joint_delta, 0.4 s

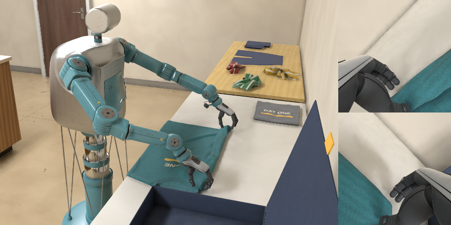R joints 62 36 -73 59 44 -37 37, 649 -304 32, 7 0 -100, 100 1 7, 40, tips 15 19 124, 21 75 125, 4 75 126. L joints 61 30 -63 48 47 -37 24, 670 316 32, 7 0 -100, -100 0 -7, 41, tips 15 -19 124, 21 -74 125, 4 -75 125. Torso joints 346. Base. Camera 886 -1567 890, -26 88 -39, 96 29 1

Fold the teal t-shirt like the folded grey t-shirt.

R511499503498512490487499t500500500i500500500m500500500 L511499503499506489492501t500500500i500500500m500500500
